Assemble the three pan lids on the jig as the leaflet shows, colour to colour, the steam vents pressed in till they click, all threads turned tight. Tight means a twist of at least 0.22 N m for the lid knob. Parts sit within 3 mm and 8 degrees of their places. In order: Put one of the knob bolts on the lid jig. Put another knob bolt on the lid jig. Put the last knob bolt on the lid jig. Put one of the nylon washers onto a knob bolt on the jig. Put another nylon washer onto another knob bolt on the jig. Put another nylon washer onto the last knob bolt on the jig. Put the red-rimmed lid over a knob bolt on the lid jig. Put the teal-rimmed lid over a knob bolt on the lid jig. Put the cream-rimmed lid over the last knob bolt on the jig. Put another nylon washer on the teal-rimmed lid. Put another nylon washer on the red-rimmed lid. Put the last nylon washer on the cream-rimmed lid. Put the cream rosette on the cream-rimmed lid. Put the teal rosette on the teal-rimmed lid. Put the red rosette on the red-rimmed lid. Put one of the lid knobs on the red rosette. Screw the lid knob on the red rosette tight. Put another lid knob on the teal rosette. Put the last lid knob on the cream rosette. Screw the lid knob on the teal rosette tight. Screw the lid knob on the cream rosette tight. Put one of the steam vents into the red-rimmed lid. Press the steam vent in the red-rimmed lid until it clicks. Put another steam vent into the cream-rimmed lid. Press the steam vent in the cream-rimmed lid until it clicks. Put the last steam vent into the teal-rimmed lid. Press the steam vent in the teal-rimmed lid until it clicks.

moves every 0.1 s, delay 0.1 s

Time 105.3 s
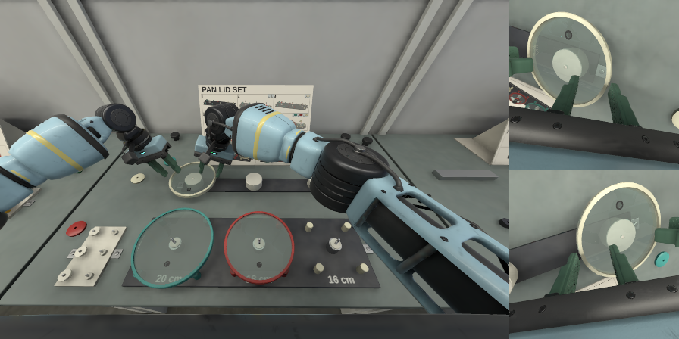C546 R463608346466594499406466500044e540553295 L431608346533594500406533500044e382560276 E500546

hold
R501501500
R501505500 L500504500
R501510500 L499509500
R500513501 L499513500
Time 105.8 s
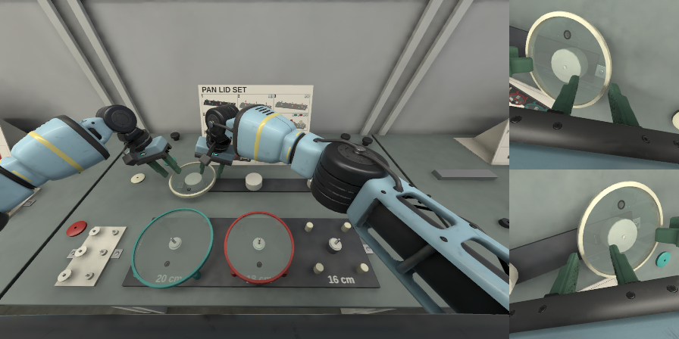C546 R463609346466594500406466501044e540554296 L430609346533594499406533500044e382560276 E500546

R500514501 L500515500
R500513500 L500513500
R500510499 L500509500
R497505500 L503505500
R494502500 L506502500
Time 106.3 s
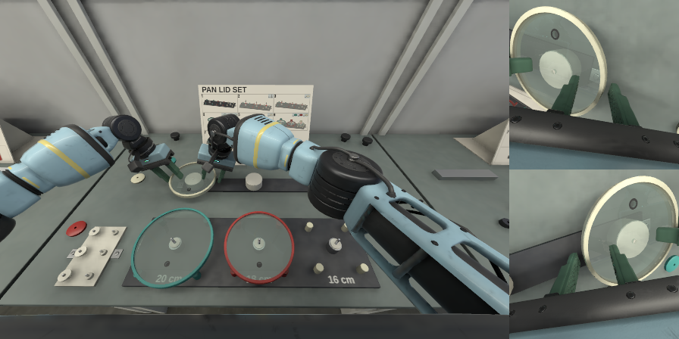C546 R463615346466594500406466500044e539557295 L430615346533594499406533500044e383563275 E500546

R493502500 L507502500
R494502500 L506502500
R496502500
hold
hold
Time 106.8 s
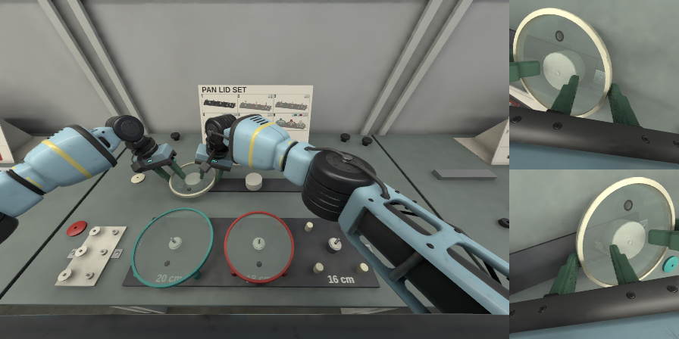C546 R462615346466594500406466501045e536557294 L432615346533594500406533499044e383564276 E500546

R496494500 L503494500
R497485499 L504486500
R500475498 L506475499
R504471494 L511471495
R515475489 L522475490e499489502
R526483484 L533483485
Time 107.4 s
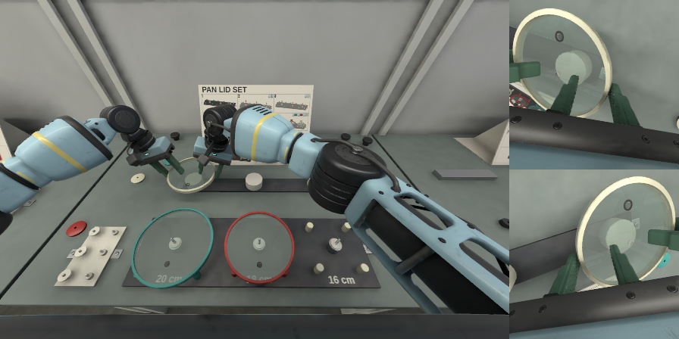C546 R463607345467594500406467501046e540553296 L434607345533595500405533499045e383561276 E500546

R535490480 L541490480
R541494476 L547494477
R544497474 L550497475
R544499473 L551499474
R545499474 L551499474e515502511
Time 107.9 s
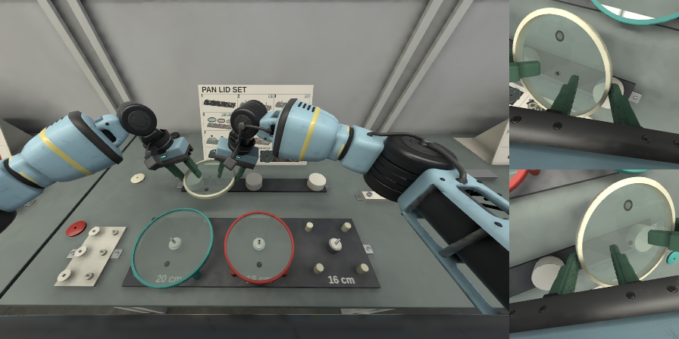C546 R483602334467594500406467501046e570553299 L454602335532595500405532499045e385560278 E500546

R544499474 L551499474e518501513
R544498474 L551498474
R545499473499500501500e549498482 L551499474
R545499474 L551499474
R545499474 L551499474
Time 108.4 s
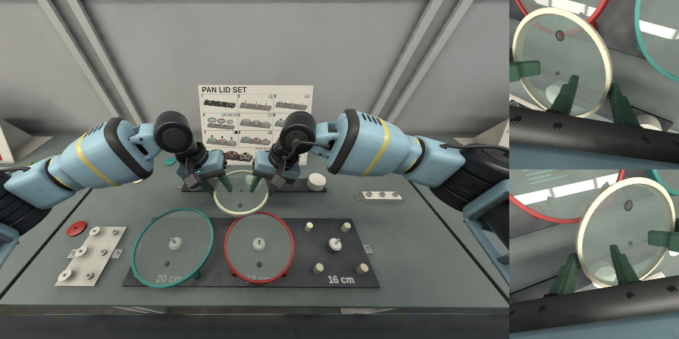C546 R509603320467594499406467501046e598553292 L480602322532595500405532499045e395562285 E500546

R545499474 L550499473
R544499474500500501500 L550499473500501498500
R545499474 L550499474e538502514
R545499474 L551498474500501499500e541499514
R545499474 L551498474e544500512
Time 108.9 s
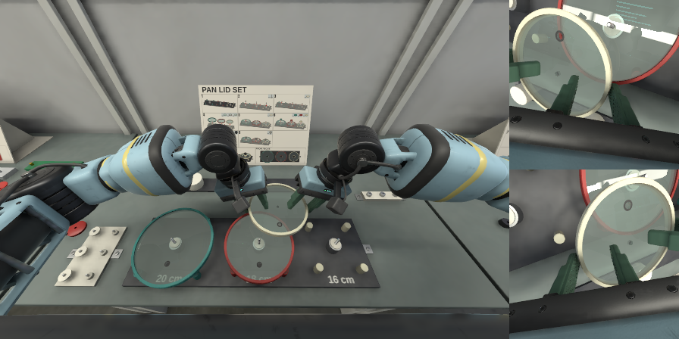C546 R534602307467594500406467502046e623553276 L505603308533594500406533500045e413564293 E500546

R545499474 L550499474e545501508
R544499475 L549499475e545501505
R542498476 L548498475e545500503
R536501478 L542500478e540501501
R528503483 L533503483e531502499
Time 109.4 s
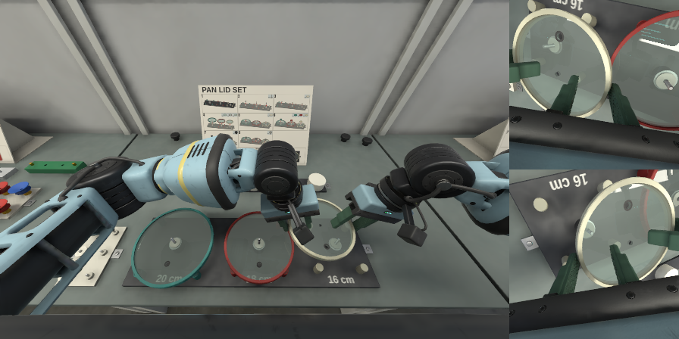C546 R559602293467594499406467502046e641550250 L531602295532595500405532500045e437564297 E500546

R517507489 L522507490500501498500
R506512495 L512512496
R500511498 L505511499
R497505499
R497501500 L503500499
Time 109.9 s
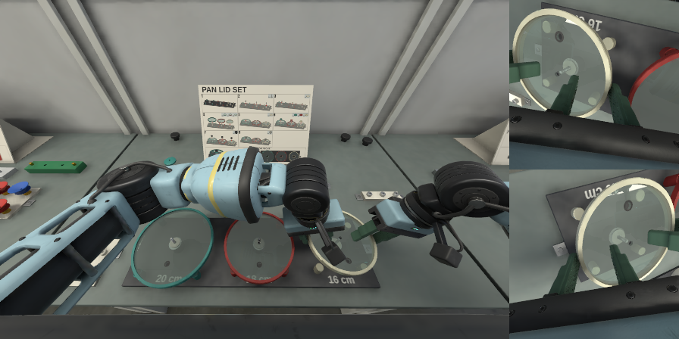C546 R568606288467594499406467502046e645549238 L540607290533595499405533501045e446566296 E500546

R497500500500500501500
hold
hold
R497500499 L502500499
R497501499 L502501499500499499500
R497503499 L503502499
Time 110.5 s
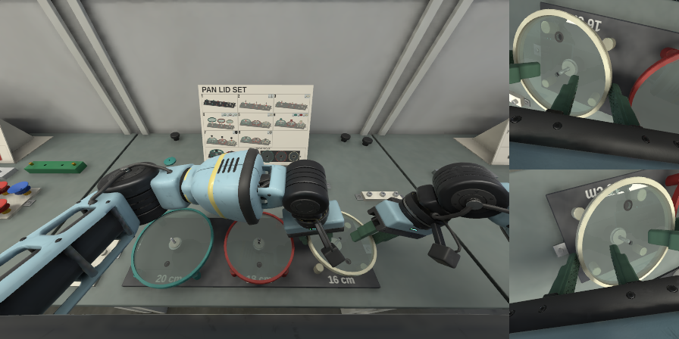C546 R568607288467594499406467502046e645549239 L540608290533595500405533501045e446566296 E500546

R497504499 L503503499
R497503499 L503503499
hold
L502499500
hold
R497499500
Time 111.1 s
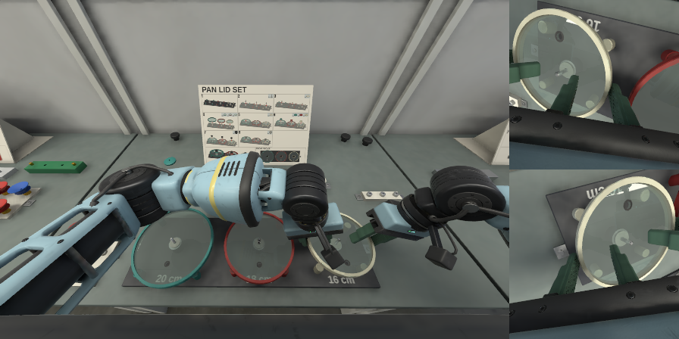C546 R568609288467594499406467502046e645549239 L540609290532595500405532500045e446567296 E500546

R497503500 L503502500
R497508500 L503508500
R497511500 L503511500
R497512500 L502511500
R497508499 L502507500
hold
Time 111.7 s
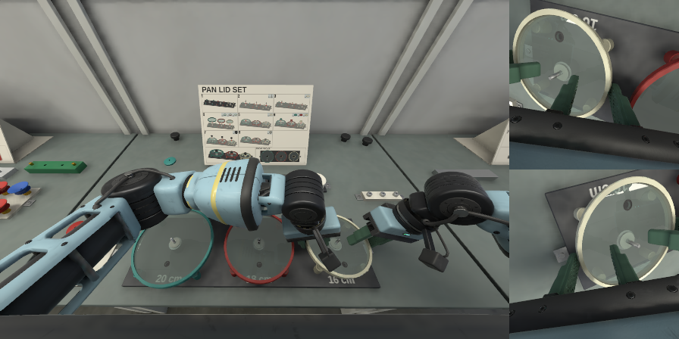C546 R568613288467594499406467502046e645551239 L540614290532595500405532500045e445570295 E500546

hold
R499500500 L501499500
R501499500 L498498500
R504497500 L496496500
R506493500 L494493501
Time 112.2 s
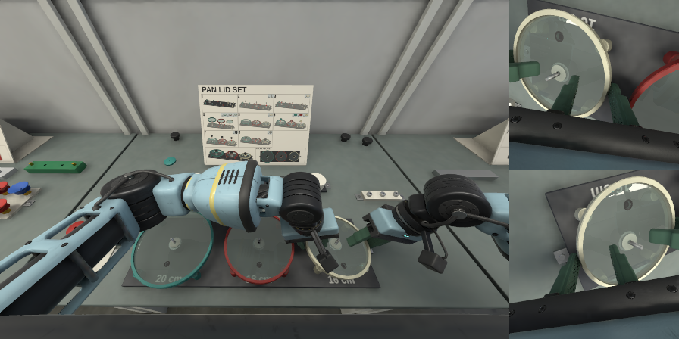C546 R569614288466594499406466502044e645551239 L539614290533594500406533500044e445570295 E500546

R504486500 L495486501
R502481500 L498481500
R501486500 L500487499
hold
hold
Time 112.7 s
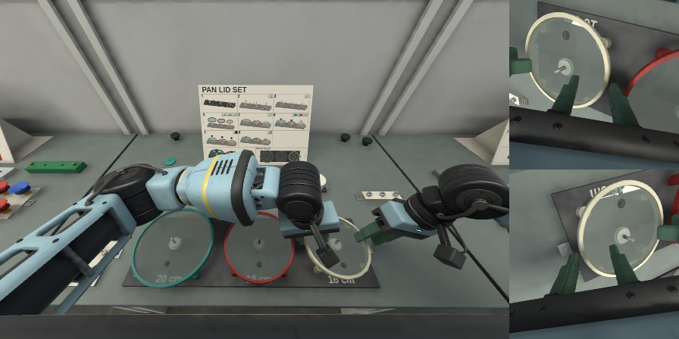C546 R570607288466594499406466502044e645549236 L538607290533594500406533500044e443567296 E500546

L500499501
R500498500 L499498501500500500494
R502489500 L495489501e495491503
R508480502500500499500 L487481502
R521479506500500494500 L470484505500500502500
R533481509500500488500 L454492507500500504500
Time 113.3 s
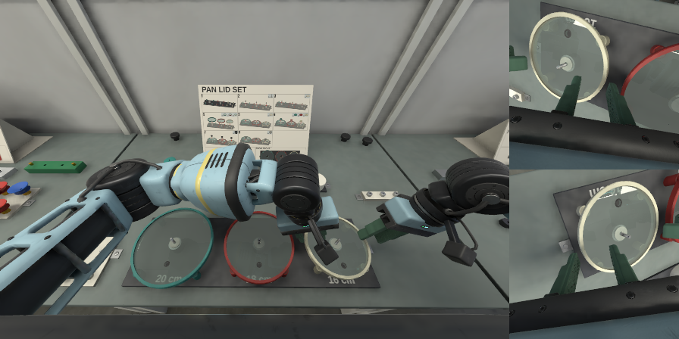C546 R572603288466594499406466502044e646547235 L535603290534594500406534500038e441564297 E500546

R542486512500499485500 L448496508500500504500
R547490513500499485500 L447498507500500504500
R545495512499500486500 L446498505500500504500e452493492
R539498510499500488500e500496500 L446498505500500504500e452493488
R528499508500500491500 L446498504499500504500e454493485
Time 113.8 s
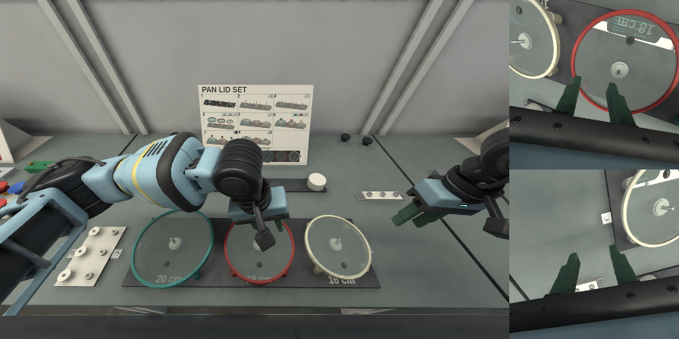C546 R594596294490599499401490501044e646545234 L508600294527596500404527500038e417561295 E500546

R519499505500500493500 L446498503499500504500
R510501502 L446499503500500505500
R503500501 L446500502500500505500
L446501501500500504500
L446501500500500504500
